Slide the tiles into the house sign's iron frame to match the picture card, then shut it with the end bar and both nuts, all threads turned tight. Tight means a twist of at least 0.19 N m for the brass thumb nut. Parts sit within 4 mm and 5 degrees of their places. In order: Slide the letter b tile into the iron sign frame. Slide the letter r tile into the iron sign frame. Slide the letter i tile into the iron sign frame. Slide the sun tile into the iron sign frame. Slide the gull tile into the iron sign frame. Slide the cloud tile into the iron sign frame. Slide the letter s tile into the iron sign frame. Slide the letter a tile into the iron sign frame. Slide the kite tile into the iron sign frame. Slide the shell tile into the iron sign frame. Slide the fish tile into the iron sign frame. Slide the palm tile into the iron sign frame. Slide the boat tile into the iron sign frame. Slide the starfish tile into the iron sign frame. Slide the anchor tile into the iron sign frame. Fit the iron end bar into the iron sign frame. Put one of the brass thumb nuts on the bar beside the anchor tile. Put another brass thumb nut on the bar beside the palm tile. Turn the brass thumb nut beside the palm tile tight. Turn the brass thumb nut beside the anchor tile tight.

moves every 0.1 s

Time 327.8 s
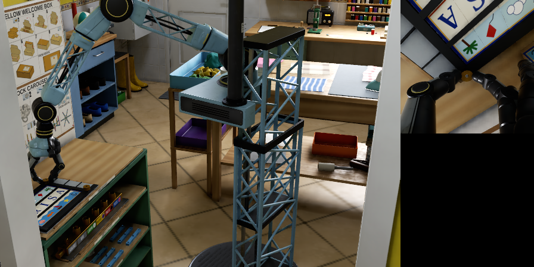C523 R346734682490599495413489452020t500476676i530601674m500520677r470595677e421576714

hold
Rt500500499m500501500
Rt500499500m500501500
Rt500496500m500504500
Rt500495500m500505500
hold
Rt500499500m500504501
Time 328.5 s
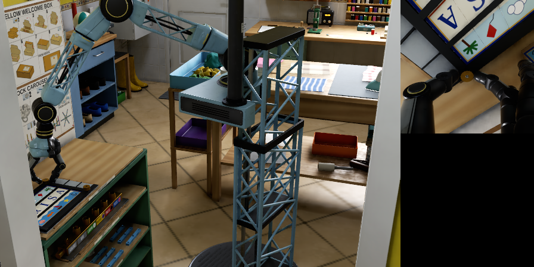C523 R346734682490599495413489452029t500472675i530601674m500524676r470595677e421576714

R500498500502500497500m500503501
R499495499505500492500i500508495r500510495
R498494498505500492500t500499500i500513491m500501501r500517491
Ri500514491m500501501r500523486
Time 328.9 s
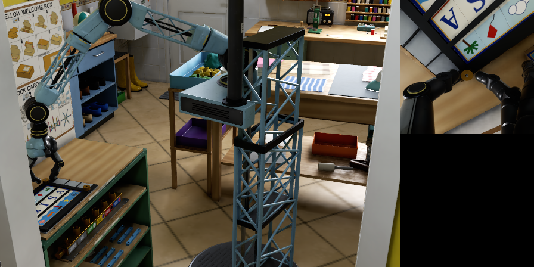C523 R346733682499600500412499452031t500472675i530609669m500526677r470606671e420579712

Ri500514490r500519487
R501499501500500499500i500512491
Rr500508493
Ri500505495
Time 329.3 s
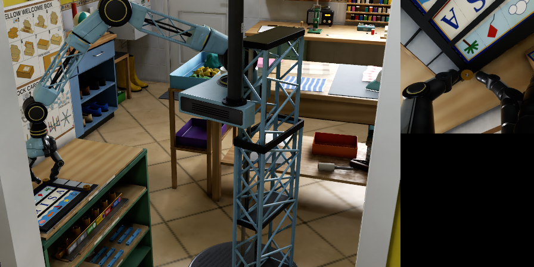C523 R346733682500600500412500452032t500471675i530622659m500527678r470622659e420580712

Rr500504497
R500499500500487500500t500501500i500501499m500498500
R500500500500465500500t500504499i500496503m500493498r500496504
R500500500500452500500t500501500i500501500m500498500r500499500
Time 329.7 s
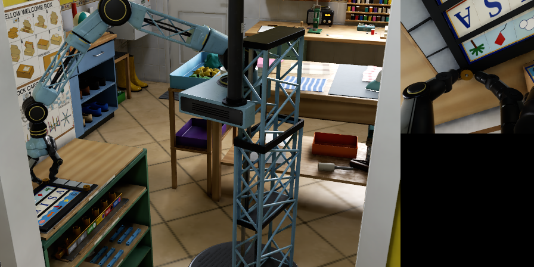C523 R346733682500600500432500426027t500473675i530622659m500523677r470623658e419580715

R500500501500449500500m500501500r500500499
R501500500500449500500t500499501
R501500500500449500500r500505496
R500500500500450500500r500505496
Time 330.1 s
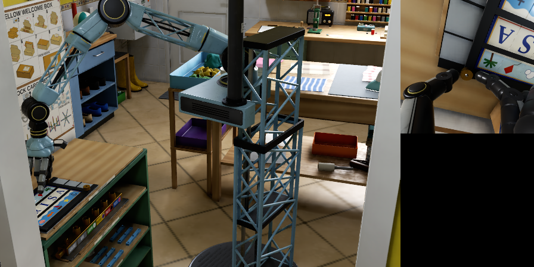C523 R346733682499600500502500400030t500472676i530625657m500525678r470621661e417582725

R500500500500451500500
R501500500500451500500r500503497
R501500500500452500500
R501500501500452500500
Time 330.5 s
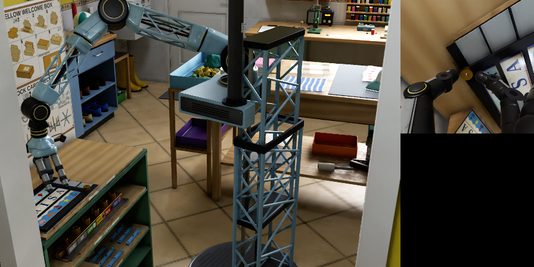C523 R346733682499600500568501426031t500472676i530625657m500526678r470624657e415586734

R501500501500452499500
R501501500500453499500e496515524
R500500500500454500500t500502500m500499501e496517525
R500500501500455500500t500505500m500496501e497516524
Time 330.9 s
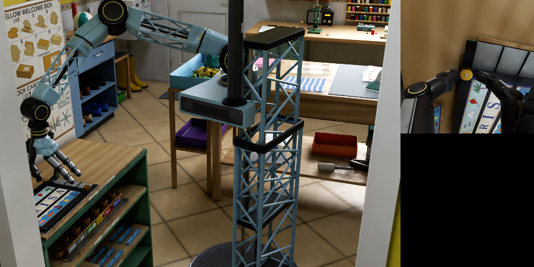C523 R346733682500600500599500487030t500473676i530625657m500526678r470625657e413592743

R501500501500455500500t500505500m500496500e497517522
R501501500500455500500t500505500m500494500e497526531
R501501500500453500500t500501500m500494500e496542540
R500501501500467500500m500495500e498534531
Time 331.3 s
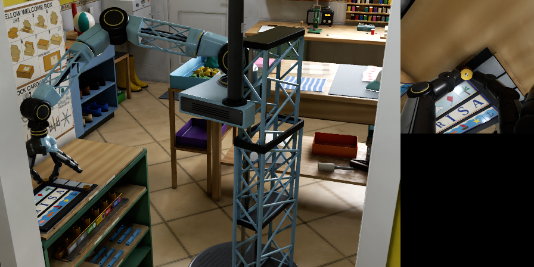C523 R346733682500600500586500552021t500476676i530625657m500519679r470625657e412604756

R500501500500502500500m500494500e500497496
R501500498500533500500t500504499m500497499r500499501e503463466
R501499498500545500500t500507498i500495504m500493497r500494505e504462463
R499498500499547500500i500493506m500491496r500493506
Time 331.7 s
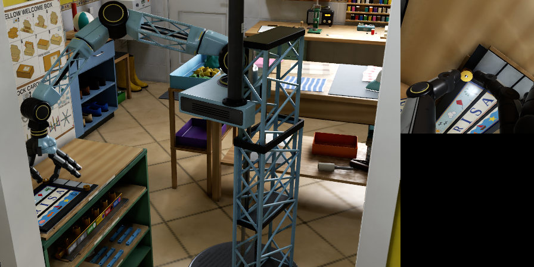C523 R346733683500600501599500511023t500476676i530623659m500522680r470622659e413596749

R500499498499547500500i500493506r500492506
R500499495500547501500i500492506r500492506
R499499491500547501500i500492506r500492506
R497498488499547501500i500492506r500492505
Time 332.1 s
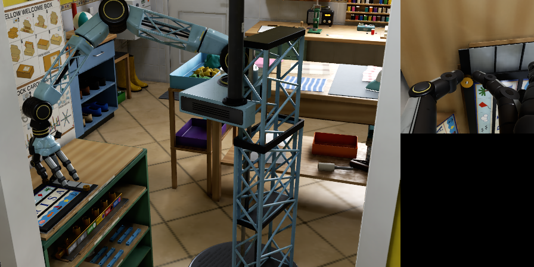C523 R347733684500600501584501446013t500481674i530613666m500517678r470613666e414590742

R494498487498548502500i500492505r500492505
R498502496499549501500i500493505r500492505
R498502500499549501500r500493504
R499502501499549500500i500495503m500495499r500493504
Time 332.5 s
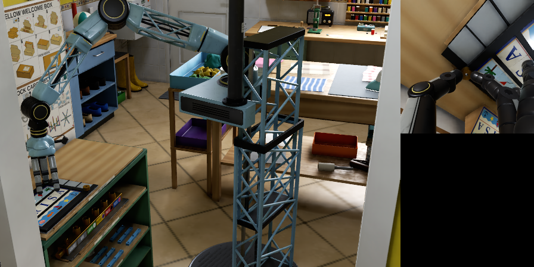C523 R346732681499600500529500404013t500480675i530606671m500516677r470603672e415586733

R500502501499550500500t500504499i500499501
R500503502500550500500
R499503502500550500500
R499504502500550499500i500503498
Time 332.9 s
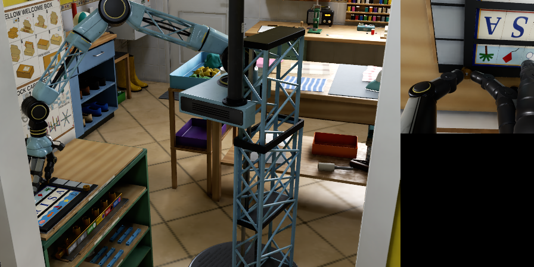C523 R346732681499600500458500409011t500482674i530606672m500516677r470600674e417582724

R500503502500551499500i500504497
R501503502500552500500
R501504502500553500500t500501500i500501499m500494498
R502504502500553500500i500498501
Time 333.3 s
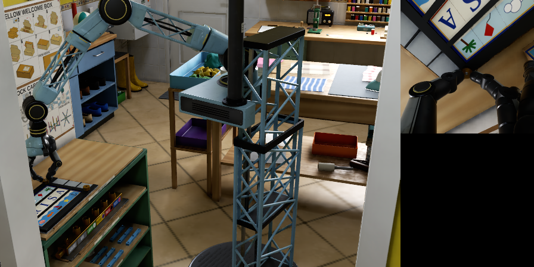C523 R345732682499600500407499464009t500482674i530609669m500515677r470600674e419579715

R502504501500552500500
R502504501500552499500i500496502
R502504502500553499500
R502505501500553499500i500496502
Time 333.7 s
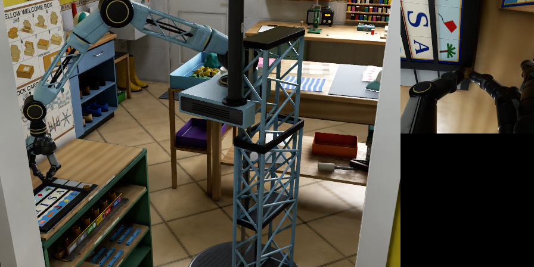C523 R345732683500600500408500539006t500483674i530605672m500512676r470600674e422578705

R502504499500552500500t500501500i500496502
R502504499500552500500
R502505500500553500500
R502505499500553500500
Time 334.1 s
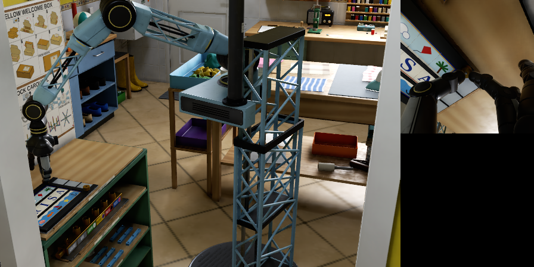C523 R346732683500600500461500592004t500484673i530602673m500512676r470600674e425579695

R501505499500553500500i500498501m500497500
R501505499500552500500i500499500m500498500r500501500
R502505499500551500500t500495502i500507496m500502501r500508495
R503505498500546499500i500516490m500504501r500516490
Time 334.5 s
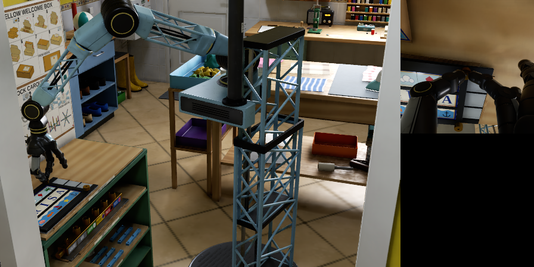C523 R346732683499600500534501594005t500484674i530604672m500512676r470604672e428581685

R503505498501513499500t500491502i500516490m500510502r500520486
R501505499501474500500t500487502i500516489m500514502
R501504500500453500500t500485502i500512491m500517502r500511491
R501502501500449499500t500487501m500513501
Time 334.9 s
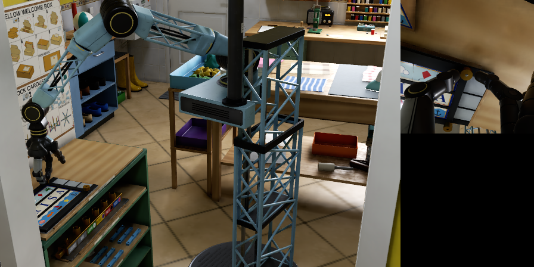C523 R346733682499600500499500600032t500472676i530623658m500527678r470622659e427581687

R501500501500448499500t500495500m500504500
R500500500500448500500t500501500m500499500
R500500501500447500500t500503500m500497500
R500500501500447500500
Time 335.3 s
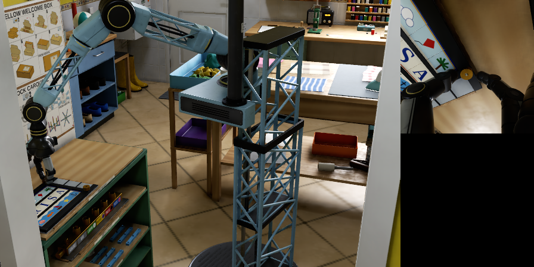C523 R346733682499600501429499570035t500470676i530624658m500528678r470624657e424579697

R500499500500447499500
R500499500500447499500
R500500500500448500500
R500500500500448500500
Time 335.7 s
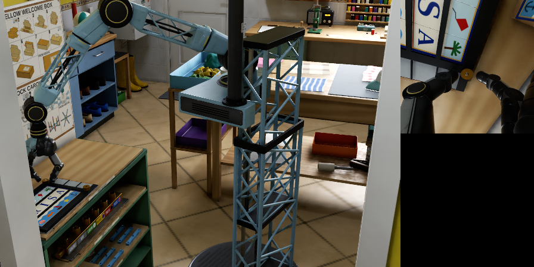C523 R346733682499600501400499499034t500471676i530624658m500527678r470624657e421579707

R500500500500447499500
R500500500500448499500
R500500500500449500500
R501500500500449500500
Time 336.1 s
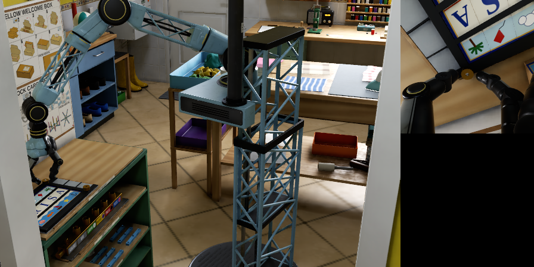C523 R346733682499600501429500429034t500471676i530624658m500527678r470624657e419581717

R501500500500449500500
R501500500500450499500
R500500500500451499500
R500500500500454500500
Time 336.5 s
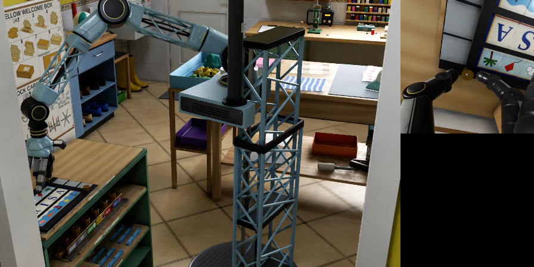C523 R346733682500600501496501400034t500471676i530624658m500527678r470624657e416583727

R500500500500466500500
R501500500500481500500
R501500500500493500500
hold
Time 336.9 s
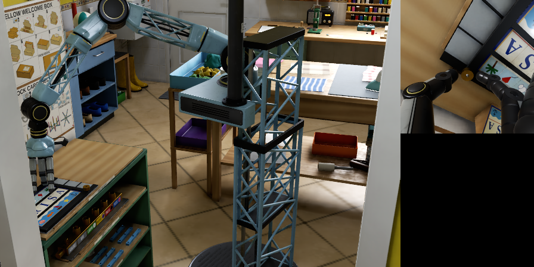C523 R346733682499600501522501402034t500471676i530624658m500527678r470624657e416585731

hold
R499503501494500498500
R498506502489500497500t500502500m500498500
R498505504491500498500t500505500m500495500
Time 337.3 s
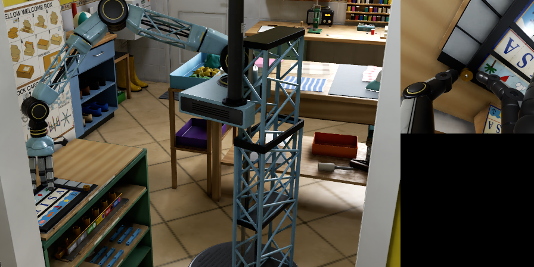C523 R345734682502600491521491403033t500471676i530624658m500527678r470624657e415588737

hold
Rt500505500
Rt500505500m500495500
Rt500501500m500496500
